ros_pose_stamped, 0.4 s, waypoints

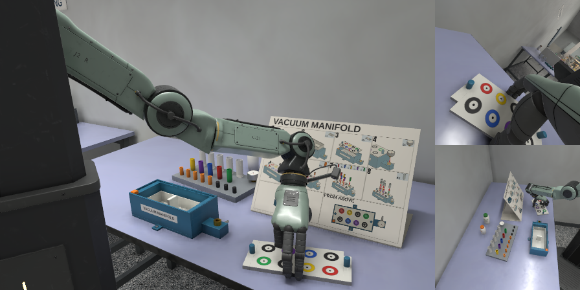R -93 -542 17, -2 1 -100, -74 67 2, 105, tips 20 -5 148, 31 119 150, 8 119 149, -13 50 68. Base. Camera -722 -107 545, 88 -35 -31, -39 -92 -6
pose: {position: {x: -0.0931, y: -0.5422, z: 0.0171}, orientation: {x: 0.403, y: -0.915, z: -0.009, w: 0.004}}
gripper: {position: 0.1051}
thumb: {thumb_x: 0.0196, thumb_y: -0.0053, thumb_z: 0.1483}
index: {index_x: 0.0309, index_y: 0.1187, index_z: 0.1499}
middle: {middle_x: 0.0081, middle_y: 0.1192, middle_z: 0.1495}
ring: {ring_x: -0.0135, ring_y: 0.0504, ring_z: 0.0680}
base: {forward: 0.0000, left: 0.0000, turn_left: 0.000}

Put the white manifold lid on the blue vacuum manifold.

pose: {position: {x: -0.0843, y: -0.5368, z: 0.0459}, orientation: {x: 0.426, y: -0.905, z: -0.011, w: 0.004}}
gripper: {position: 0.0902}
thumb: {thumb_x: 0.0202, thumb_y: 0.0237, thumb_z: 0.1502}
index: {index_x: 0.0300, index_y: 0.1044, index_z: 0.1519}
middle: {middle_x: 0.0078, middle_y: 0.1050, middle_z: 0.1496}
ring: {ring_x: -0.0135, ring_y: 0.0509, ring_z: 0.0675}
